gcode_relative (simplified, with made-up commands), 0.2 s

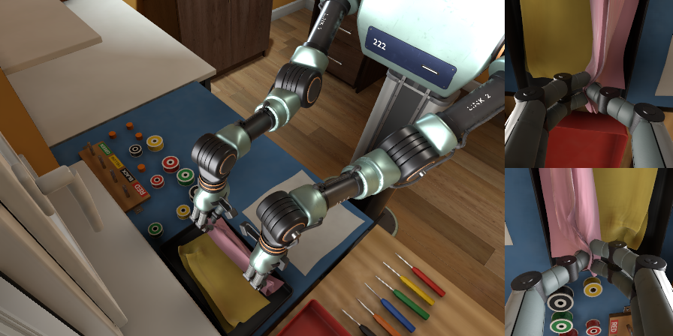R 651 -102 93, 10 0 -100, 100 0 10, 0, tips 0 -7 143, 12 8 145, -12 8 145. L 652 86 94, 10 0 -100, -100 0 -10, 0, tips 0 6 143, 12 -6 145, -12 -7 145. Base. Camera 898 259 837, -46 -44 -77, -73 68 5

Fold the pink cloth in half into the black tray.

T1 G91 G1 X9.8 Y-0.8 Z-4.3 A-0.1 B-2.6 C0.0 S0.0
T2 G91 G1 X9.7 Y0.5 Z-4.5 A0.0 B-2.6 C0.0 S0.0
